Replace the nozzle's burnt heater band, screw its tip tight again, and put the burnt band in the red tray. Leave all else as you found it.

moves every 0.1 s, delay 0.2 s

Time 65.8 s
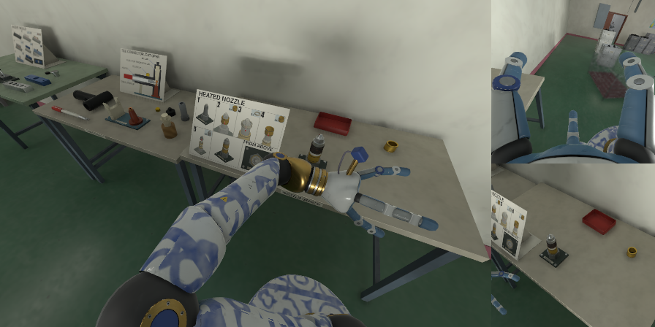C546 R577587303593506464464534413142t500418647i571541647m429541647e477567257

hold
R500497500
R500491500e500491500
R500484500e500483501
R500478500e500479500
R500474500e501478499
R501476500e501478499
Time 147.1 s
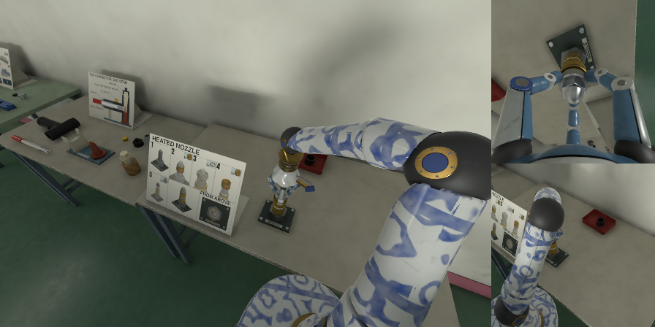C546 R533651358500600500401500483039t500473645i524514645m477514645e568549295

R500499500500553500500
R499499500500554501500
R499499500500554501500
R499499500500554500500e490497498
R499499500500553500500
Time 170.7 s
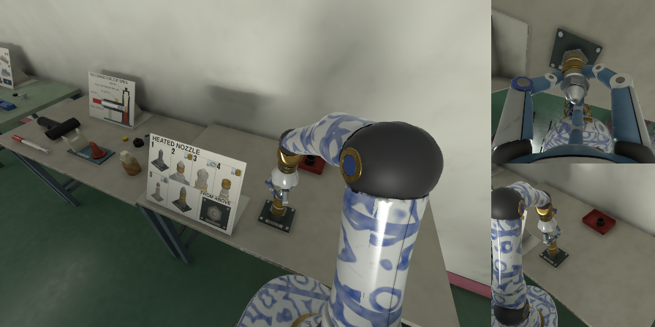C546 R533653357500600500584500446039t500474645i529506646m484522645e543543292

Rt500499500i501501500m499500500
Rt500499500m499500500
Rt500499499i502502500m499500499
Rt500495499i504504500m494501499
Rt500487500i507510500m486503500
Rt500486501i506512501m483500501
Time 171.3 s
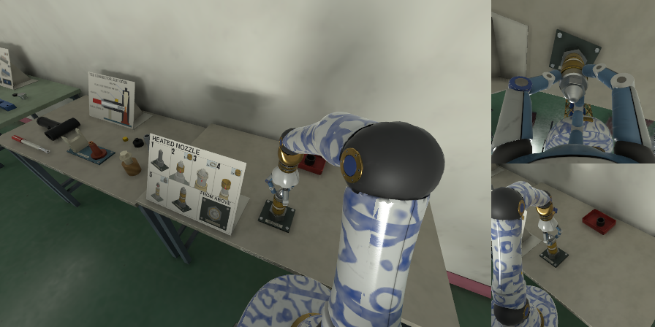C546 R533652358500600500584500445045t500470646i531507646m481524646e542543291

Rt500492501m487498501
Ri502506500
Rm497498500
Ri500502500
Rm499499500
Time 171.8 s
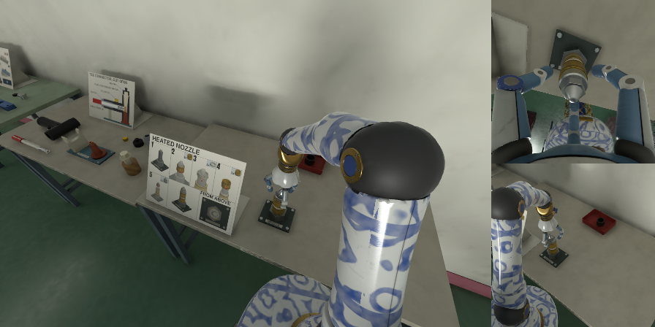C546 R533652358500600500584500445069t500457646i537519647m464523646e542543291

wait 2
R500498500t500497500i502502500m497501500
R500490500t500492500i506504500m494504500
R500479500
R500471499
R500466499m498501500
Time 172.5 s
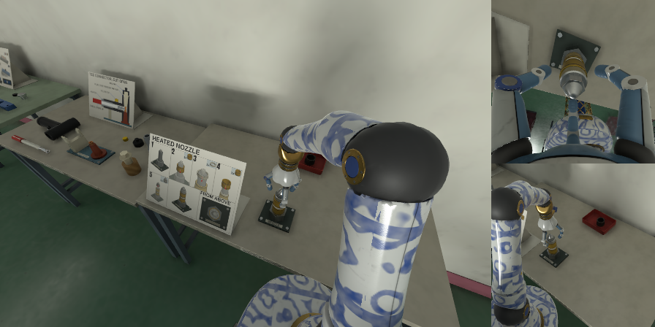C546 R533649357500600500584500445079t500452646i541524647m459524646e542543290

R500463500503500500500
R500461500506500500500
R500461499508500501500
R500463499509500501500
R501471499507500501500
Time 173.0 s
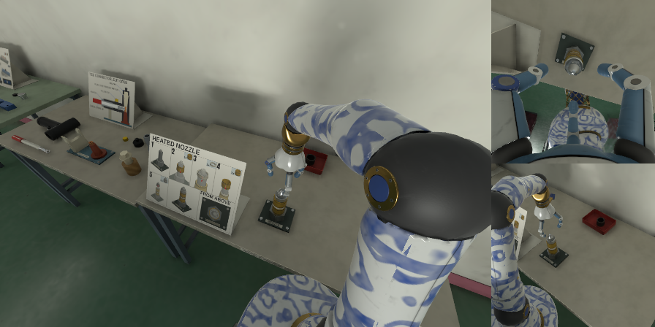C546 R533629358499600507584504445085t500450646i543525647m457525646e543538279

R500480499505500501500
R500490500
hold
hold
hold
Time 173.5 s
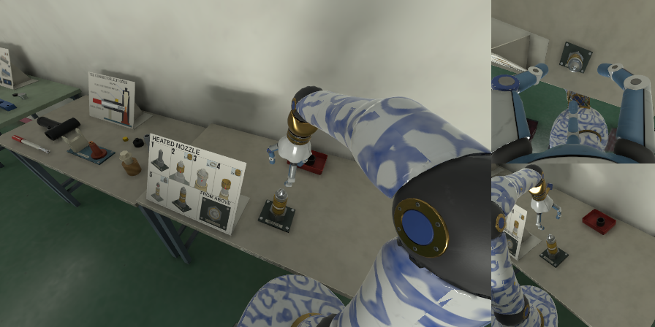C546 R533617357498598517583511446085t500450646i543525647m457525646e543535269

hold
hold
hold
R500501500
hold
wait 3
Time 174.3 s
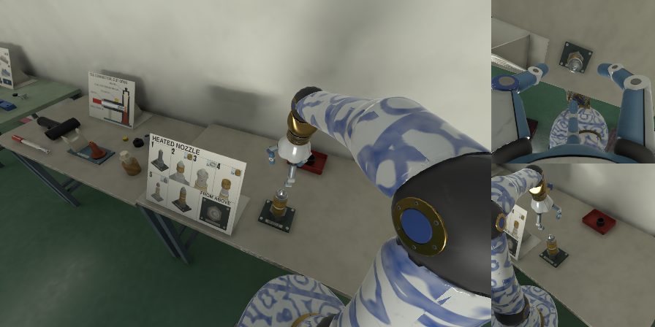C546 R533618357498598517583511446085t500450646i543525647m457525646e543535269

hold
hold
hold
hold
hold
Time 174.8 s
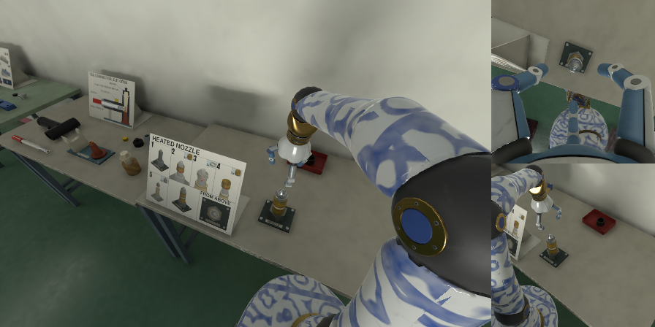C546 R533618357498598517583511446085t500450646i543525647m457525646e543535269

hold
hold
hold
hold
hold
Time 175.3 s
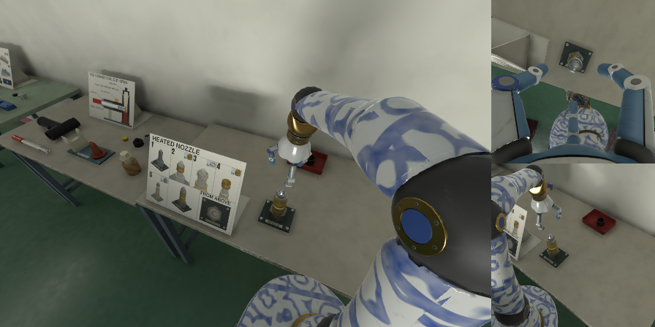C546 R533618357498598517583511446085t500450646i543525647m457525646e543535269

done
